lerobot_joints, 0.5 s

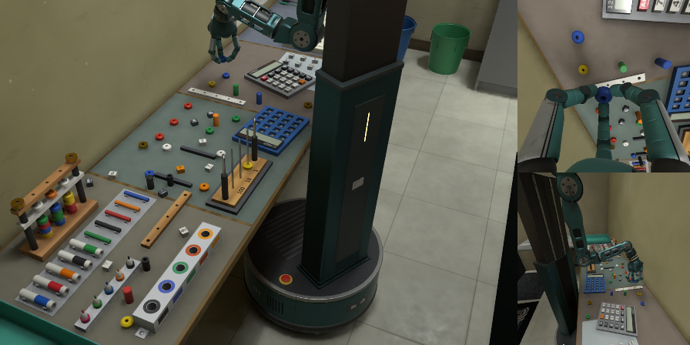R joints -30 -2 112 -28 -78 -136, 400 124 137, 4 1 -100, -96 27 -3, 22, tips 0 -19 151, 16 10 151, -17 10 152. Torso joints 779. Base. Camera -1043 999 1008, 63 -45 -63, -58 -82 0
{"j1.pos": -30.0, "j2.pos": -2.1, "j3.pos": 111.6, "j4.pos": -28.4, "j5.pos": -78.2, "j6.pos": -135.9, "grip.pos": 15, "thumb_x.pos": 0.0, "thumb_y.pos": -19.5, "thumb_z.pos": 151.3, "index_x.pos": 16.5, "index_y.pos": 9.5, "index_z.pos": 151.0, "middle_x.pos": -16.6, "middle_y.pos": 9.6, "middle_z.pos": 151.5, "t1.pos": 778.9, "forward.pos": 0.0, "left.pos": 0.0, "turn_left.pos": 0.0}

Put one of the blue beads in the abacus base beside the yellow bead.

{"j1.pos": -54.9, "j2.pos": -10.4, "j3.pos": 123.3, "j4.pos": -33.7, "j5.pos": -88.3, "j6.pos": -128.0, "grip.pos": 5, "thumb_x.pos": 0.0, "thumb_y.pos": -8.4, "thumb_z.pos": 146.3, "index_x.pos": 1.6, "index_y.pos": 0.6, "index_z.pos": 143.1, "middle_x.pos": -0.9, "middle_y.pos": 0.8, "middle_z.pos": 143.5, "t1.pos": 779.0, "forward.pos": 0.0, "left.pos": 0.0, "turn_left.pos": 0.0}
